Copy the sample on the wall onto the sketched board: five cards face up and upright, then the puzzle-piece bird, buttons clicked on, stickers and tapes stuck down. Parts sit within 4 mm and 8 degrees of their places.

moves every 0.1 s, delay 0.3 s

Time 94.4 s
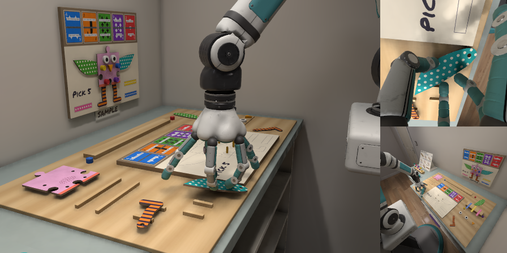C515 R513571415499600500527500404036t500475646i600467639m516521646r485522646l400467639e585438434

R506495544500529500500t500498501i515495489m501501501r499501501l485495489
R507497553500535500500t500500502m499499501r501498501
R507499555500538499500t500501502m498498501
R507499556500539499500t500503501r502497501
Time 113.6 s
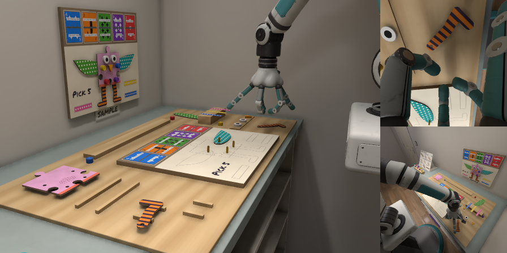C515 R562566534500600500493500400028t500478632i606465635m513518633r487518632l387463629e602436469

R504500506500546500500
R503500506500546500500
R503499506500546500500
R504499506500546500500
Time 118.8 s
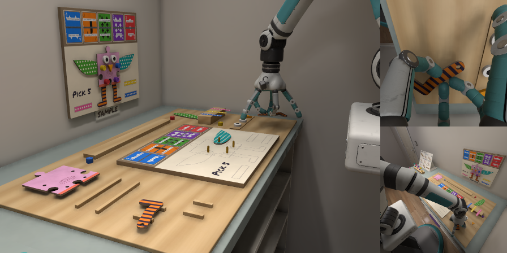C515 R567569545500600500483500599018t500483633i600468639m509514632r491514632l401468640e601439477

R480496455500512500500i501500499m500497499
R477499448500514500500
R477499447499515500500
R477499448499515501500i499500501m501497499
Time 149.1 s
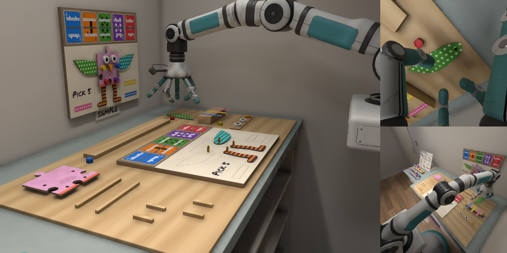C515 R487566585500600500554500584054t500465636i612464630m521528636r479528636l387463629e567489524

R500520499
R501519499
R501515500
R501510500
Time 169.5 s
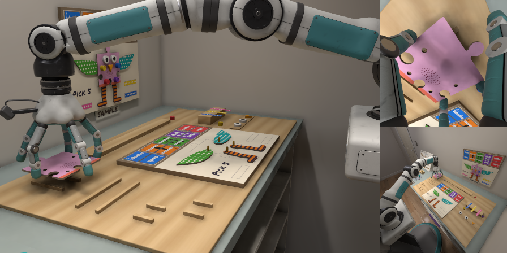C515 R431567430500600500542500591127t500426647i594469643m540557647r458558647l406470643e532489432

R541498523i497501501m498493501l502501501
R546499526
R549499528
R550499529
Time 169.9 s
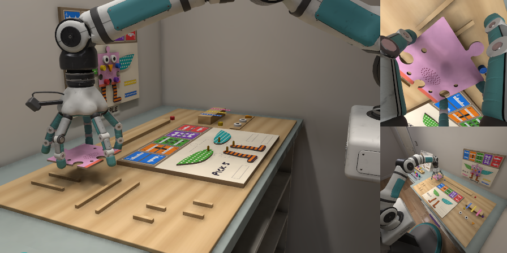C515 R445566439500600500542500591127t500426647i591471644m541557646r458558647l408470644e542470436

R551499529m498494500r501494500l502500500
R551499529
R551499529
R551499529
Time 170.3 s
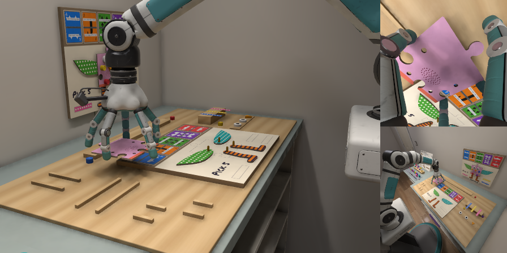C515 R467566451499600499542501591127t500426647i589471645m541557647r458557647l410471645e556454441

R551499530
R550499530
R550499529
R550499529
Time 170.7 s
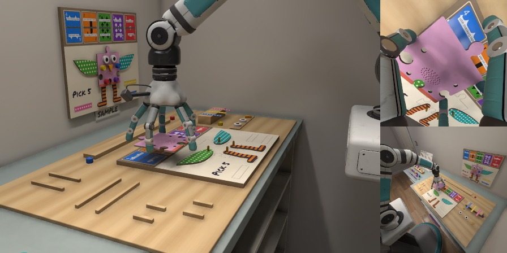C515 R489566464500600499542501591127t500425647i589471645m541556647r458557646l411471645e570444445

R546500526
R539502522m499493501
R526508515
R513513508
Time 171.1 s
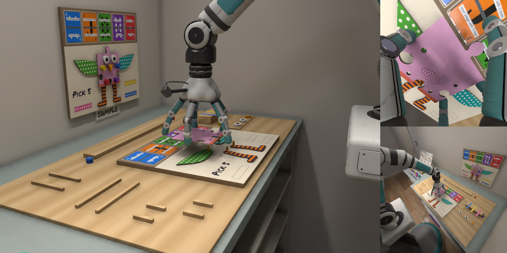C515 R510566476499600499542501591127t500425647i589471645m541556647r458557646l411471645e583438447

R505511502
hold
R501500500
hold
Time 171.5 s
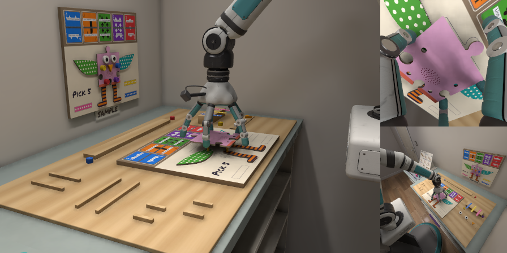C515 R517571481500600499542500591127t500425647i589471645m541556647r458557646l411471645e584438449

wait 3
R500499500
hold
R501500500
hold
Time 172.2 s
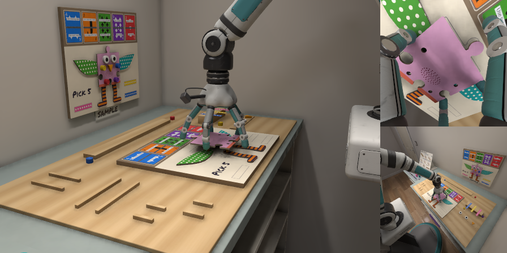C515 R517571481500600500542500591127t500425647i589471645m541556647r458557646l411471645e584438449

hold
R501502502
R502506504500501501500
R502508503
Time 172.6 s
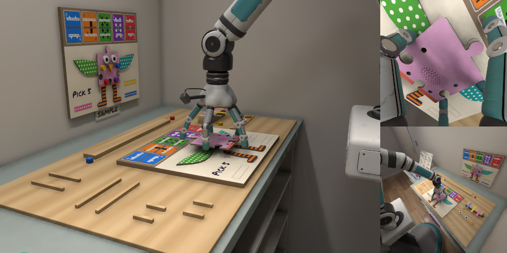C515 R517571480500600500542500591127t500425647i589471645m541556647r458557646l411471645e583438449

R501507501
R501504500
hold
hold
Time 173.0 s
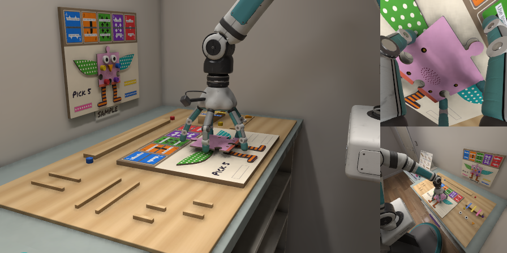C515 R517574481500600500543501590127t500425647i589471645m541556647r458557646l411471645e582439451

R502501501501500499500t500506500m499495500r501495501
Rt500502500m500498500r500498500
R501501500t500500501m500501500r500501500
Rt500500501r499501500
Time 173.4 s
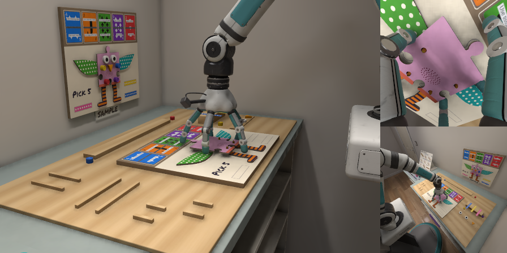C515 R517575481499600499543501590127t500425647i589471645m541556647r458557646l411471645e581439451

Rt500499500m501501500r499501500
Rt500499500m501501500r499501500
Rt500499500i503499499m502502500r499501500l497499499
Rm501501500
R501499500t500498500
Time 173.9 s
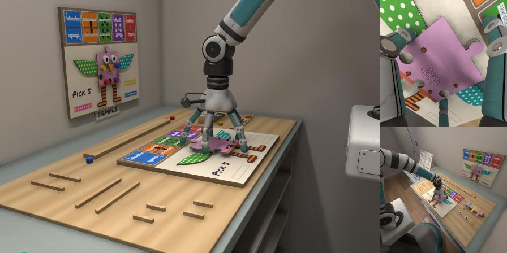C515 R517575482500600499543501590131t500424647i589471645m542558647r457558647l411471645e581439451

R501496500
R501493500
R502488500i508497495m502503500r498503500l491497495
R502486500i513496492m503503500l486496491
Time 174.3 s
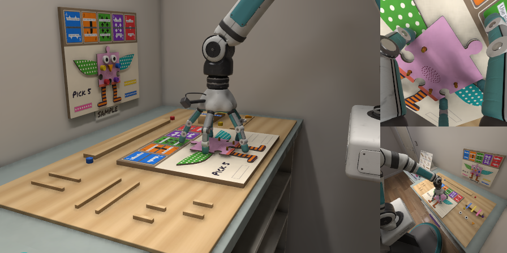C515 R517574482500600499543501590133t500422647i592470644m543559647r457559647l408470644e582439451

R501490500i513496492l485495490
Rt500501500i512496491l488496491
Rt500502500i508497493m500501500l492497494
Ri506498495l495499496
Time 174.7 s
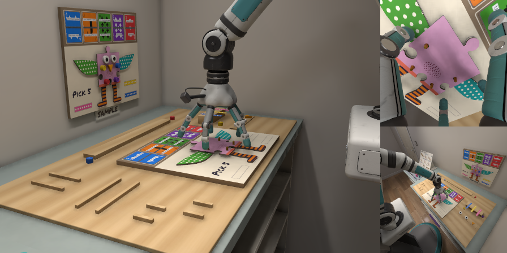C515 R517570481500600500543500590138t500421647i601467638m545561647r455561647l399467638e584437449

R502498501t500499500i504499496m499500500r501499500l497499497
R504493500500499500500t500502500m498497500r503496500
R508488498500497498500t500506500m496494500r505493500
R519489493501493495500t500510500m494492500r506491500
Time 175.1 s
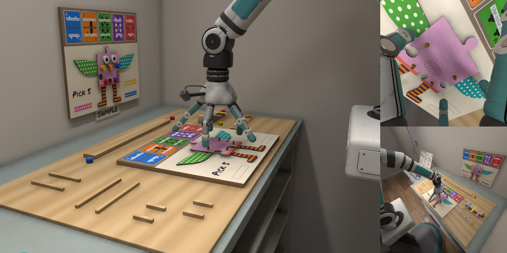C515 R517569481500600500543500590137t500423647i611464630m545562647r455562647l388464630e585437449

R531493489501490491500t500511500m494491500r507491500
R540494486502487489500t500508500m494491500r507491500
R545494484502484487500t500506500m494491500r507491500
R547494483502483486500t500505500m493491500r507491500
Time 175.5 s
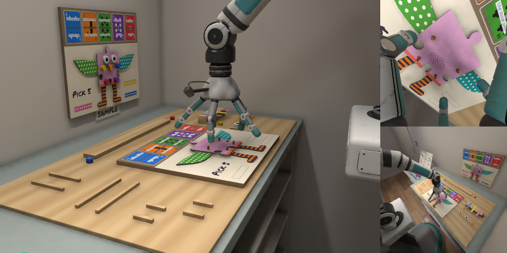C515 R523566479506600501536497593121t500430647i613464629m540555647r460554647l390464632e590435446

R546494483502484486500t500506500m493491500r507490500
R545494484502485487500t500508500m493491500r507490500
R542495485501486488500t500508500m493491500r507490500
R531496489501489490500t500509500m493490500r507490500
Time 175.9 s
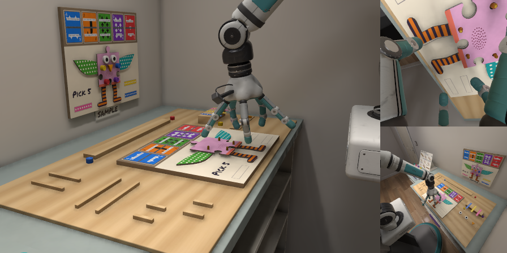C515 R543563472524597508511489599097t500439647i613464629m533545647r469543647l391464632e599432440

R520498493501493493500t500510500m493490500r507491500
R510499497t500511500m493490500r507491500
Rt500511500m493490500r507491500
Rt500511500m493490500r507490500
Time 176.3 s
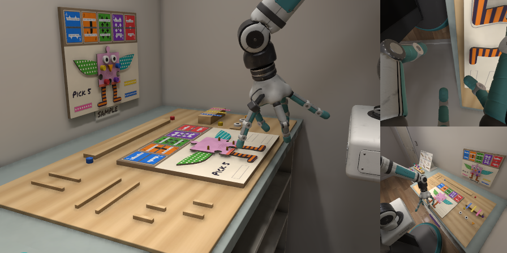C515 R559561467536592516490486599072t500449647i613464629m524534647r477532647l391464632e605431437

Rt500511500m496495500r503495500
Rt500511500m496495500r503495500
Rt500511500m497496500
Rt500502499m498497499r502498499
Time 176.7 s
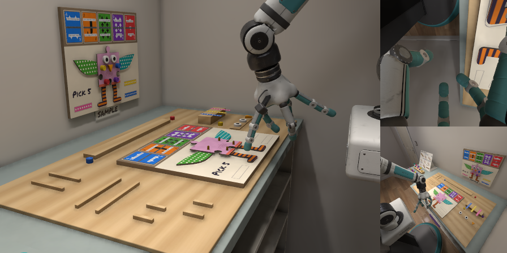C515 R561561466538591517489487598044t500463647i613464629m516522647r485521647l391464632e605431437

Rt500504498i498500502m496495497r503496498l498500498
Rt500503500i500500501m499499499r500500499l497499497
Rr500501500
Rt500503501m501501501
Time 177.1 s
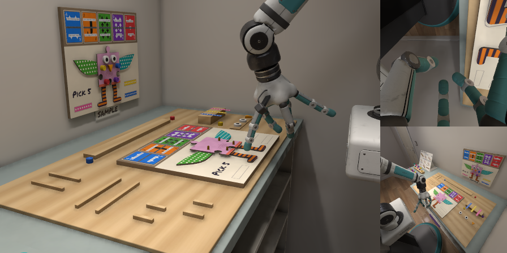C515 R561561466538591517489487598031t500473646i613464629m513518646r487517646l391464632e605431437

Rt500502498m499498499r501498499l497499497
Rt500501500i501499499m501501501r499500501l496499496
Ri502499498
Rt500500501m501501501r499501501
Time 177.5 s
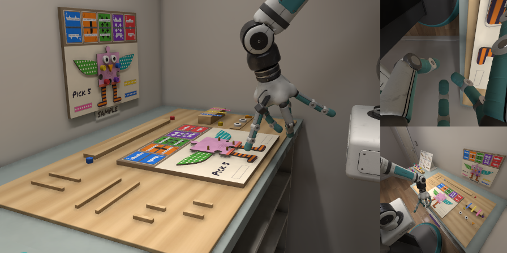C515 R561561466538591517489487598026t500478646i611464631m512517646r488517646l391464632e605431437

Ri501500499
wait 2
R501508501499499500500
R501516501
R500516501
R501510502
